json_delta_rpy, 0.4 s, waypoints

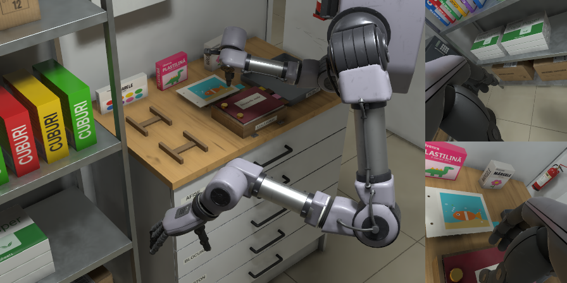R 404 -437 164, 0 0 -100, 13 -99 0, 35, tips 15 22 124, 23 72 126, 5 72 125, -11 40 66, -27 38 60. L 381 348 179, 0 0 -100, -100 0 0, 96, tips 15 12 123, 26 -105 124, 5 -106 125, -16 -106 122, -40 -102 103. Base. Camera 112 1356 1239, 15 -79 -59, -98 -19 0

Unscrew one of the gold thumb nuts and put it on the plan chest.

{"right": {"position": {"x": 10.2, "y": 15.4, "z": -2.6}, "rotation": {"roll": -0.4, "pitch": 0.2, "yaw": -16.9}, "grip": 0.25, "thumb": {"thumb_x": 0.0, "thumb_y": 1.8, "thumb_z": -0.2}, "index": {"index_x": -0.3, "index_y": -4.0, "index_z": -0.3}, "middle": {"middle_x": 0.0, "middle_y": -3.2, "middle_z": -0.3}, "ring": {"ring_x": 0.0, "ring_y": 1.0, "ring_z": 0.0}, "little": {"little_x": 0.0, "little_y": 0.0, "little_z": -1.0}}, "left": {"position": {"x": 0.0, "y": -0.2, "z": 0.0}, "rotation": {"roll": -0.1, "pitch": 0.0, "yaw": 0.0}}, "base": {"forward": 0.1, "left": 0.0, "turn_left": 0.0}}
